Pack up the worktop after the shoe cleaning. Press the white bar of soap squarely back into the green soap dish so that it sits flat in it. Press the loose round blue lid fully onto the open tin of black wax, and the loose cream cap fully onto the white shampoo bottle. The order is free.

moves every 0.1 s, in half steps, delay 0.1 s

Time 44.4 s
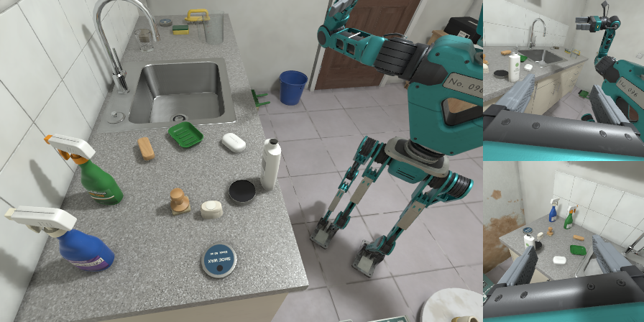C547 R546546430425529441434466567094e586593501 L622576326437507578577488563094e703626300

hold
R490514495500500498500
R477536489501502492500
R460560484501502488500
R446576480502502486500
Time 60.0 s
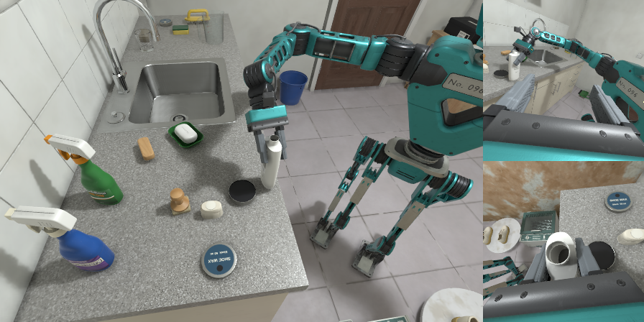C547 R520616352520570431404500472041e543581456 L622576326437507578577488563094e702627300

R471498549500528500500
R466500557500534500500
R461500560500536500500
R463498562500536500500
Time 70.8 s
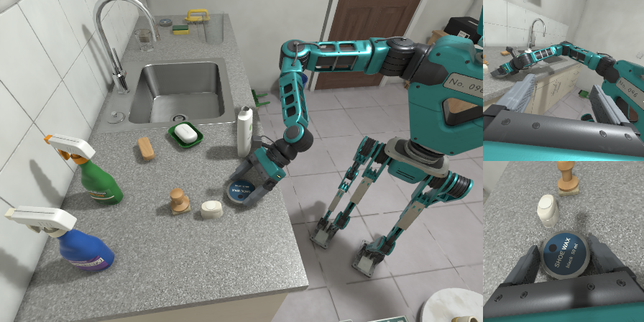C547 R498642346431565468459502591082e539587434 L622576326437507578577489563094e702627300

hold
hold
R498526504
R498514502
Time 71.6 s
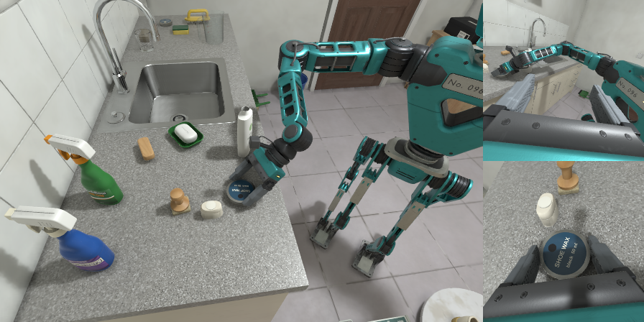C547 R498641346433567470459500591082e539587435 L622576326437507578577488563094e702627300

hold
hold
R500506500
R500510500500500500512
R500508500
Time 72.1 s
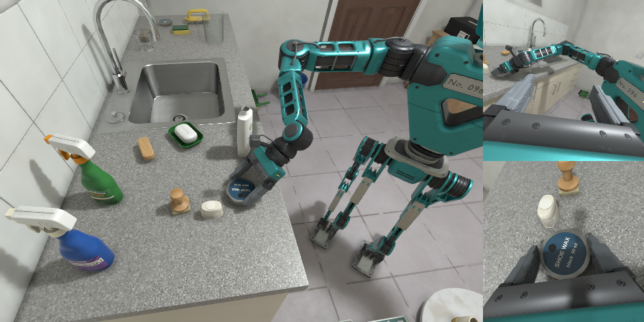C547 R498641346433567470459500591082e539587435 L622576326437507578577488563094e702627300

hold
hold
hold
hold
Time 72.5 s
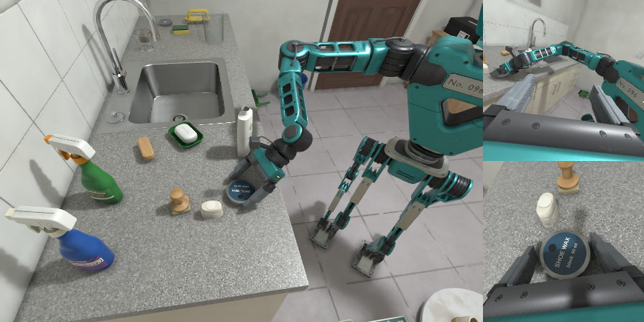C547 R498642346433567470459500591094e539587434 L622576326437507578577488563094e702627300

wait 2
R508478503
R516454504500502500464
R505442492500508500500e497476488
R484442476502518498500e499474456
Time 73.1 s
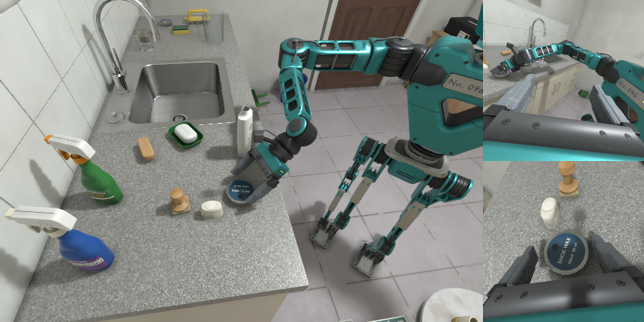C547 R500635347432567470460500592092e539586435 L622576326437507578577488563094e702627300

R462458458502526498500e500482424
R447474448500530498500
R451486452500526498500
R464492464500520498500
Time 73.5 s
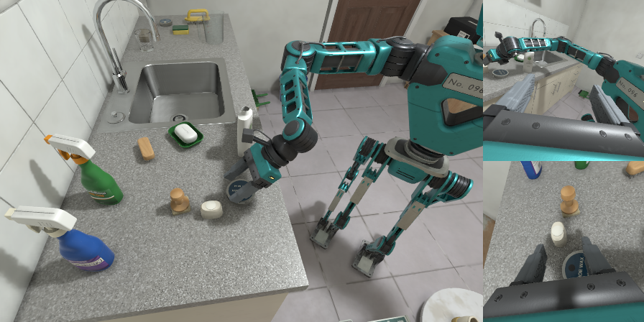C547 R491627337429569485479500598058e539582421 L622576326437507578577488563094e702627300

R480494482
R494498495500504500500
hold
hold
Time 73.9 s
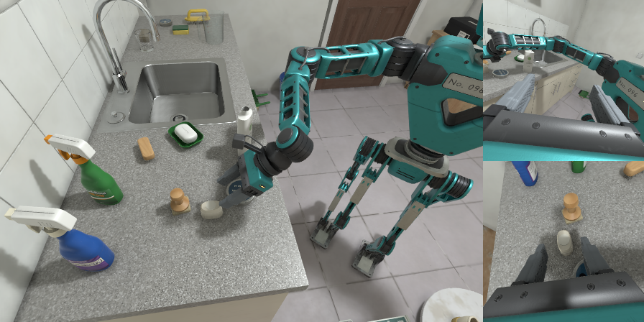C547 R487626334429570490486500599058e541582411 L622576326437507578577488563094e702627300

R486520498
R474538495
R471546493
R471546493
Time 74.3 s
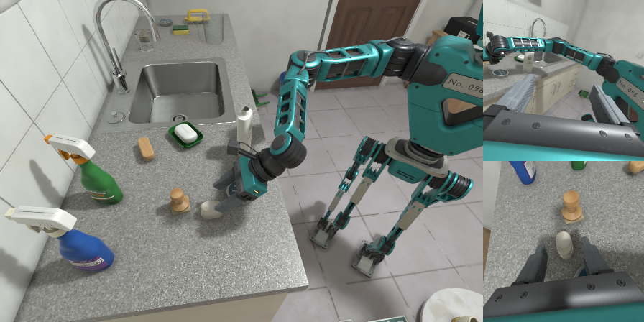C547 R484631333429569490486500599058e541584410 L622576326437507578577488563094e702627300

R474546495
R478542498
R484532498
R490522499
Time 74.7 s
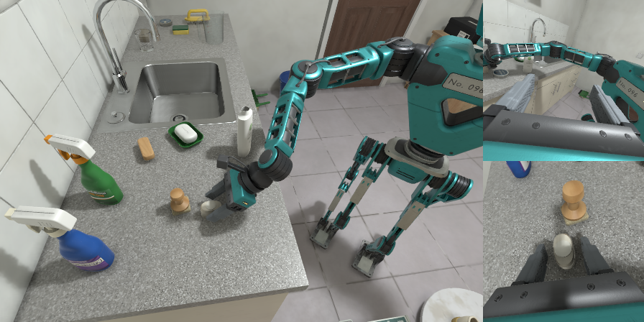C547 R478641332429569490486500599058e543589406 L622576326437507578577488563094e702627300

R496512500
hold
hold
hold
R498498500500500500460
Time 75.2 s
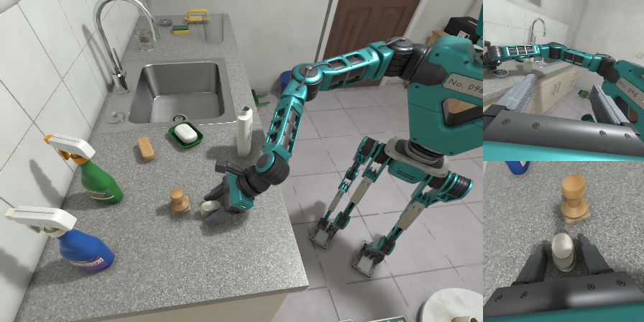C547 R478643332429569490486500599058e544590404 L622576326437507578577488563094e702627300

R498498500500500500460
R500500500500500500460
R502500500500500500460
R500500500500500500460
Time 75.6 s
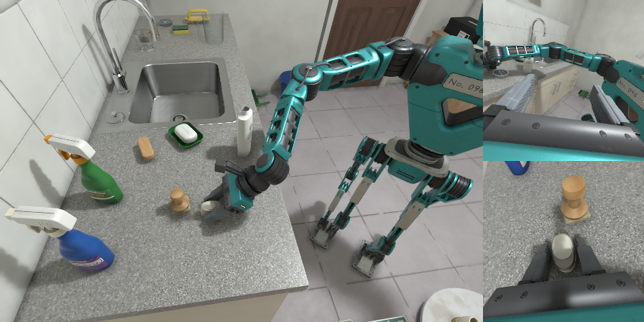C547 R477643332429569490486500599041e544590404 L622576326437507578577488563094e702627300

R500500500500500500464
hold
hold
R500486500
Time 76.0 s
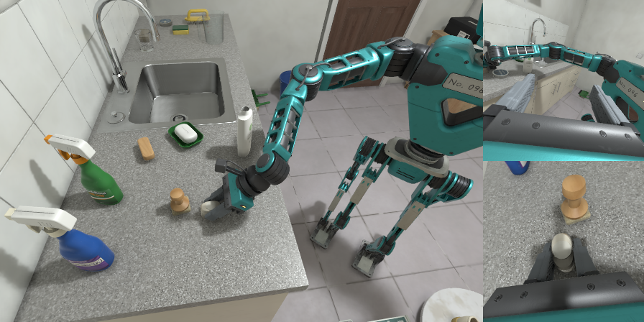C547 R478643332429569490486500599034e544590404 L622576326437507578577488563094e702627300

R500462500
R505436507500498500500
R512418517500496500500
R523420527500488500500e485458561
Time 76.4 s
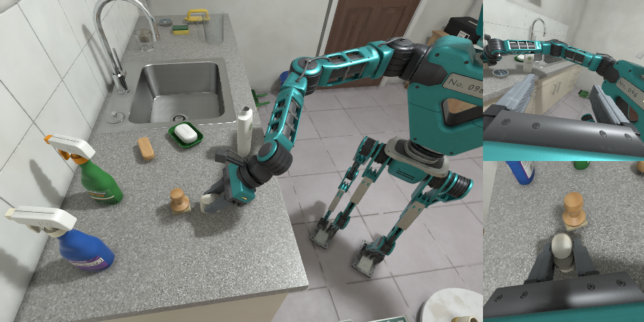C547 R478633333429569489485500599034e543587407 L622576326437507578577488563094e702627300

R534436536500474500500e482464587
R543450547500466500500
R548460556500464498500
R552462558500464498500
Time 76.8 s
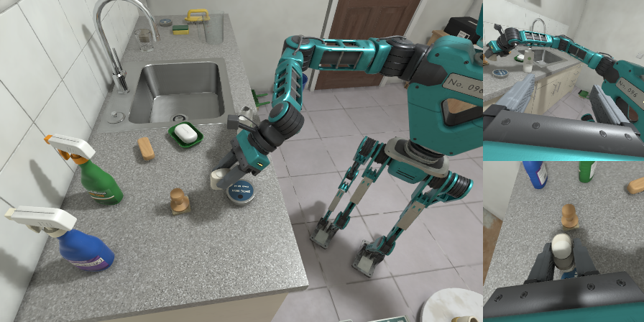C547 R486619342432569475465500594034e539579425 L622576326437507578577488563094e702627300

R556464558500464500500
R556464558500464500500
R556462560500464500500
R556462560502464498500
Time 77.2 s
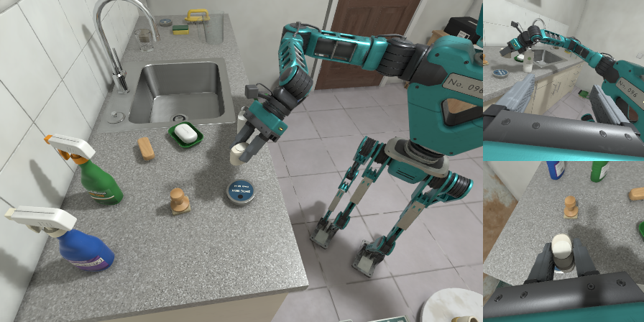C547 R498611355441569458442500581034e541579448 L622576326437507578577488563094e702627300

R556464558502464498500
R556464558500464500500
R558462561500464500500
R558462561500464498500
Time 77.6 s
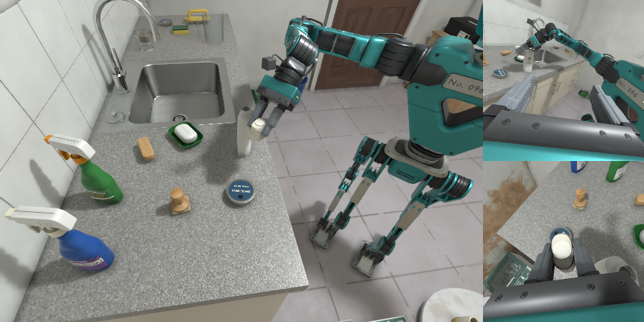C547 R511602369454569444422499563034e548581468 L622576326437507578577488563094e702627300

R556462560500464498500
R550466554500466500500
R540474543500474500500e531522530
R525484527500484498500
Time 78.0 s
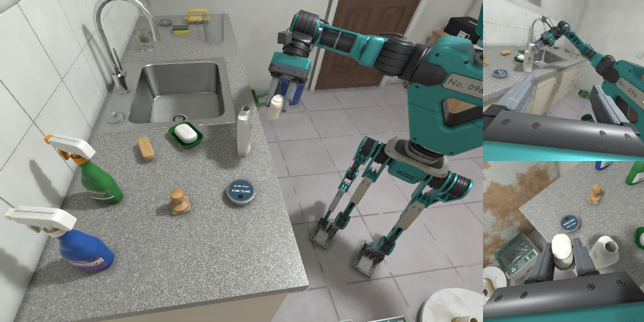C547 R522595381470569434409499541034e558585481 L622576326437507578577488563094e702627300

hold
R500500500500498500500
hold
R500500500
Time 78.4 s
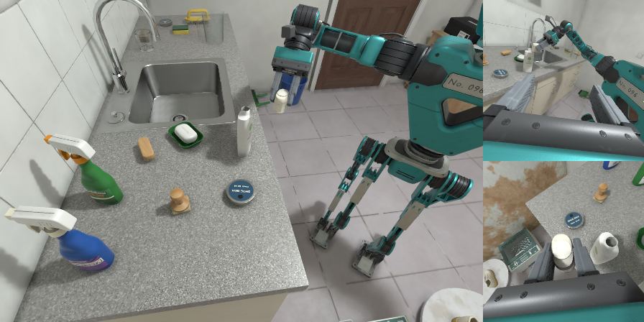C547 R524593383473569433407500537034e560587483 L622576326437507578577488563094e702627300

R483500504
R457504509
R430508514
R409508518500502500500
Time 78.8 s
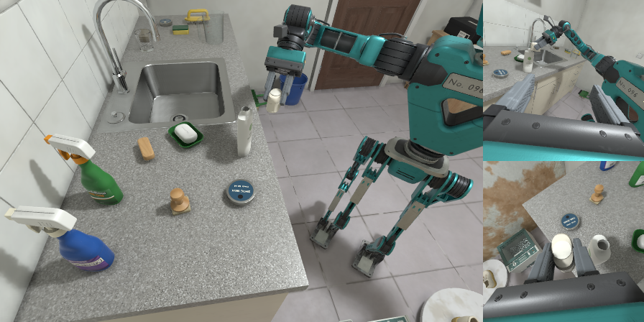C547 R518594385474569433407500536034e560587483 L622576326437507578577488563094e702627300

R411512519
R434520513
R463526508
R486526502
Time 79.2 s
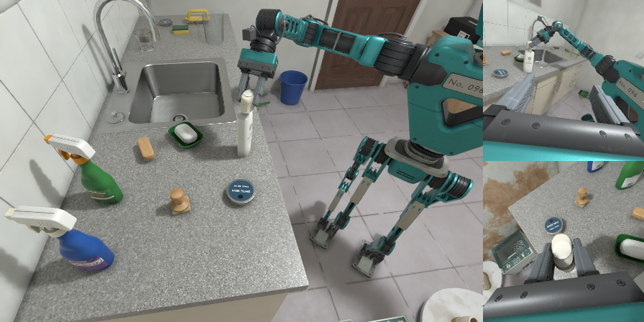C547 R501597388473569433407500537034e557585481 L622576326437507578577488563094e702627300

R498526502
R500526500
R500520500
hold
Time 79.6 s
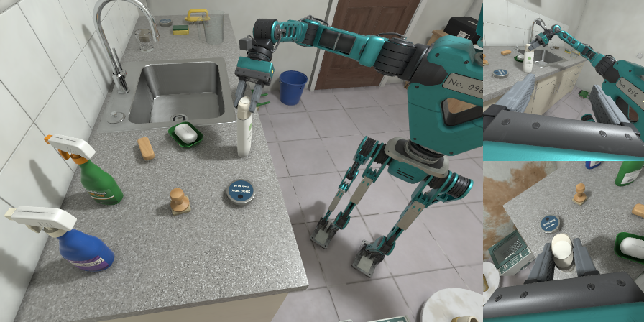C547 R500602388473569433407500537034e558585481 L622576326437507578577488563094e702627300

hold
hold
R500518498
R500528498
R502534498
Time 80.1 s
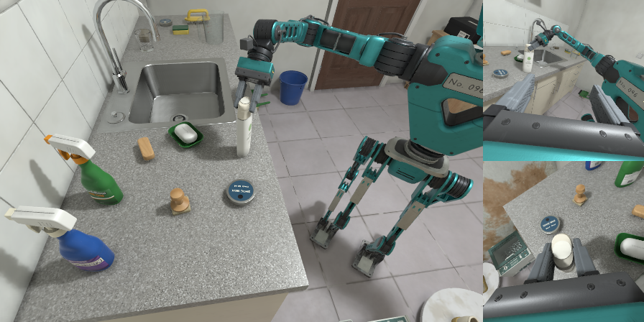C547 R500602388472568432407499538034e558585482 L622576326437507578577488563094e702627300

R500542498
hold
hold
R498544500
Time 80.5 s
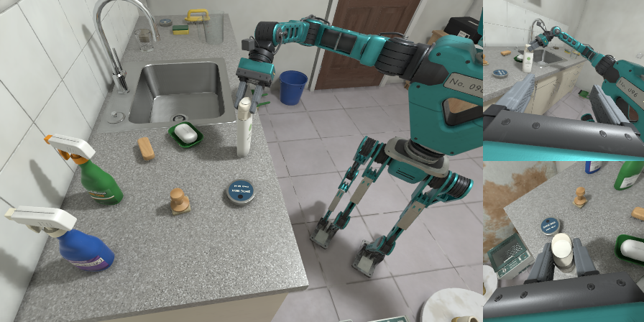C547 R501603388471566431407499538034e559585482 L622576326437507578577489563094e702627301

hold
R498542500
R500530500
R500518502
R500504502
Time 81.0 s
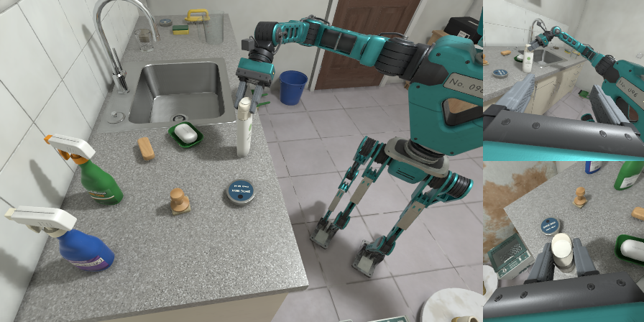C547 R501603388471566431407499538034e559585482 L622576326437507578577489563094e702627300

R500494502
R502492502
R502492500
hold
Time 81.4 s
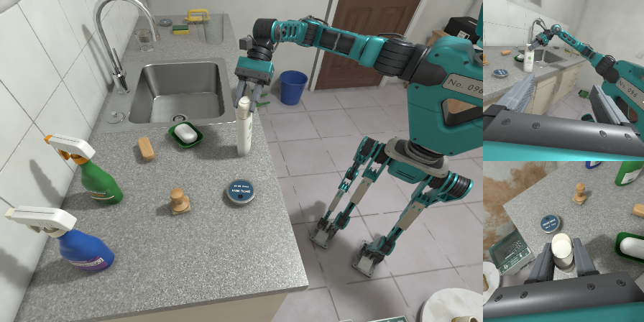C547 R500602388473569433407500537034e558585481 L621576326437507578577488563094e702627300

hold
R505492490500494500500
R512488479500486500500
R518490466498480500500
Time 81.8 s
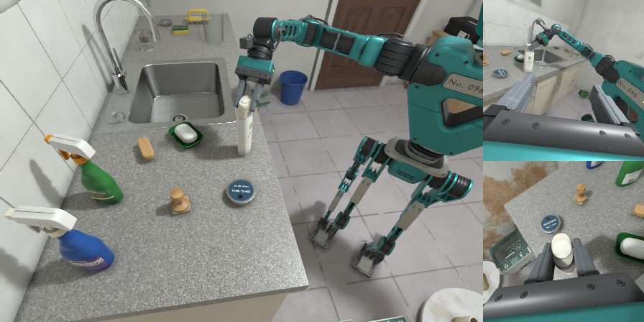C547 R501601387474569433407500536034e557585481 L622576326437507578577488563094e702627300

R521494458498476500500
R528498451498472500500
R532500443498468500500
R535500439498464500500
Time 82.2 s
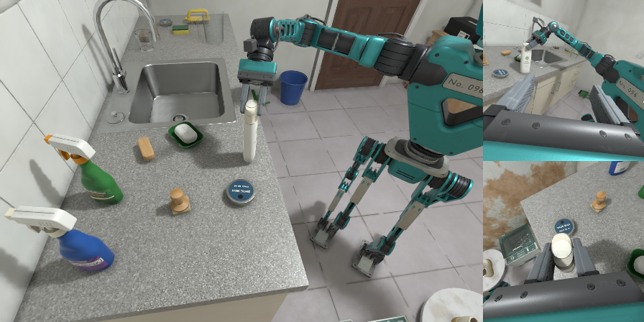C547 R506600378487569429402500518034e553583476 L622576326437507578577488563094e702627300

R535500439498464502500
R533500441498466502500
R530500447498470500500
R525500456498474500500e484486462
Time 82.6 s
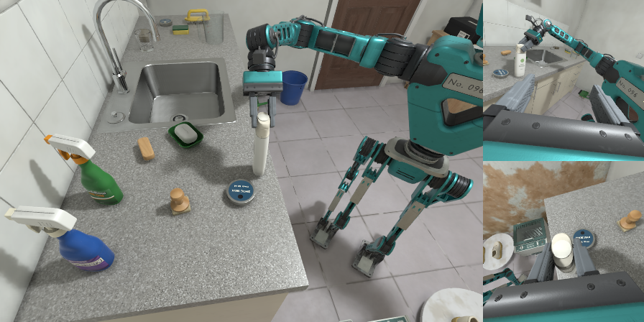C547 R514600365506568427400500491034e547581466 L622576326437507578577488563094e702627300

R520502468498480500500
R512506479498484500500
R509512489500488500500
R505508494
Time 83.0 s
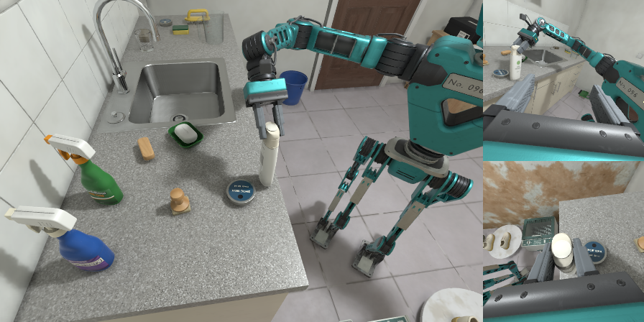C547 R518601357519567428403500475034e544579459 L622576326437507578577488563094e702627300

hold
hold
hold
R500504502
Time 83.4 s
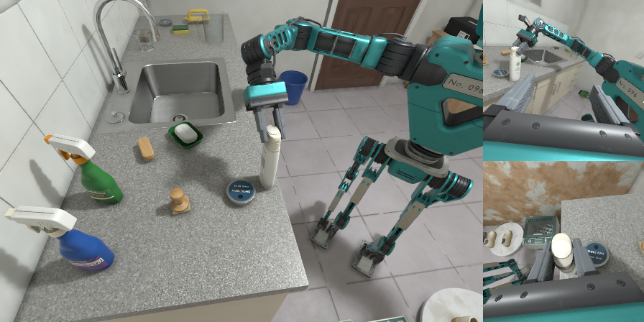C547 R519602357520567429404500473034e544579459 L622576326437507578577488563094e702627300

R500508502500500500519
hold
hold
hold
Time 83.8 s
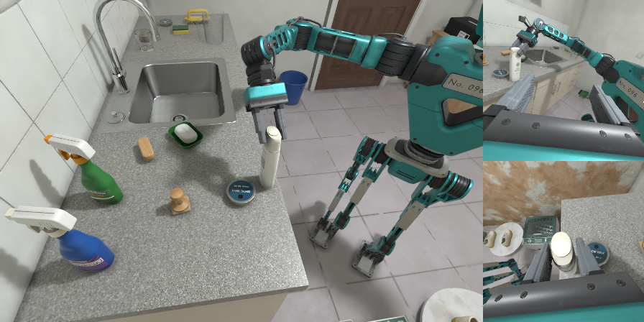C547 R519603357520567429404500473047e544579459 L622576326437507578577488563094e702627300

hold
hold
hold
hold
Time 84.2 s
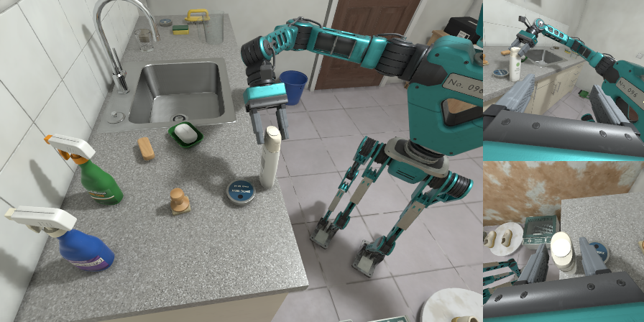C547 R519603357520567429404500473053e544579459 L622576326437507578577488563094e702627300

R494480517
R490456539500500500540
R486434553500500500540
R484424555500498500540
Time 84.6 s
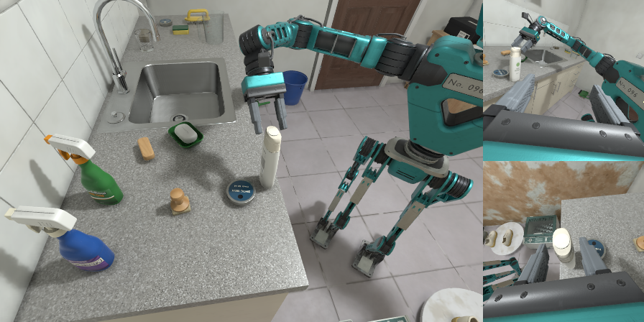C547 R517597363520567429404500473057e545579461 L622576326437507578577488563094e702627300

R487430545500498500533
R493446529
R496470514
hold
